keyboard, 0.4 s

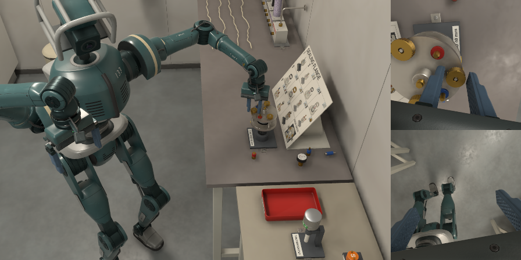R -330 794 749, 0 100 0, -69 0 -73, 110. L 214 1159 1341, 0 100 0, -96 0 27, 33. Base. Camera 1337, -2 69 73, 100 3 0

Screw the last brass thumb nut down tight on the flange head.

L> q46
